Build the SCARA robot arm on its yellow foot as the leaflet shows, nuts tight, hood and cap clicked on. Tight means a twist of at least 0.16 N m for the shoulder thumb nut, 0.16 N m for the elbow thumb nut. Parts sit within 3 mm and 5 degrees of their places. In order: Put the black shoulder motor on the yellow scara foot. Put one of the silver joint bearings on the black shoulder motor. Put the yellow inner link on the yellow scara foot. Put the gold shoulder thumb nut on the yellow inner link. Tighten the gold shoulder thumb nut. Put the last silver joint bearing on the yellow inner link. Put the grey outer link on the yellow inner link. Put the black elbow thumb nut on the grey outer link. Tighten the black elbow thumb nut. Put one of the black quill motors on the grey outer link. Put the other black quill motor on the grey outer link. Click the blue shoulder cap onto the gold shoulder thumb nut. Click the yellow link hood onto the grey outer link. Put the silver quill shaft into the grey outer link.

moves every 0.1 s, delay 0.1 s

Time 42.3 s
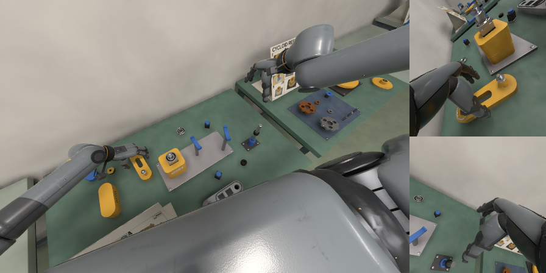C558 R545591362499600500465500594096t517487622i529606623m506607625r487540567e592492275 L416661318500600500422500438077t516500624i528407625m506407625r487460566e380583223

L496521503
L497524502t500496500i500505500m500505500e505508507
L499520501t500496500i500503500m500503500
L500511500501500501500t500499500i500501500m500501500
Lt500494500i500503500m500503499r500500499
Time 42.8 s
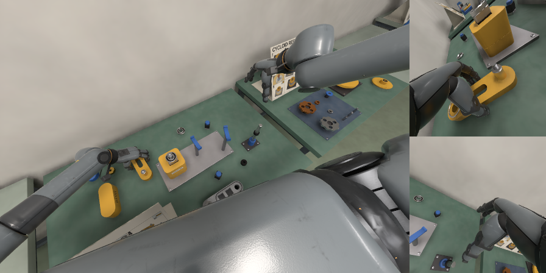C558 R545591362499600500465500594096t517487622i529606623m506607625r487540567e592492275 L415671319500600500422500437065t517495624i527413625m506413625r487460566e382587225

Lt501500500i500501500m500501500r500500501
Lt500495500i500503500m500503500r500500499
Lt500499500i500503500r500500501
Lt500496500i500505500m500505500
Lt500496500i500505500m500505500
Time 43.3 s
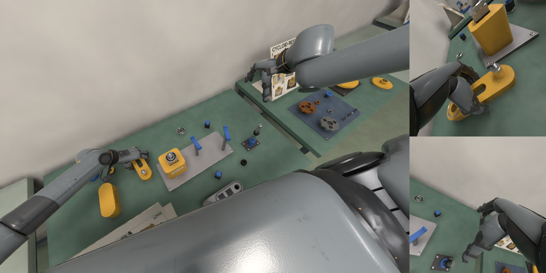C558 R545591362499600500465500594096t517487622i529606623m506607625r487540567e592492275 L415671318499600501422500438057t517491624i527417625m506417625r487460567e382587225

Li500505500m500505500
L500500500t500496500i500499500m500499500
Lt500492499i500504499m500504499r500500499
Lt502475496i499512498m500512497r500500497
Lt503461489i498521496m500520494
L500498500t504458487i498522496m500522493r500500497
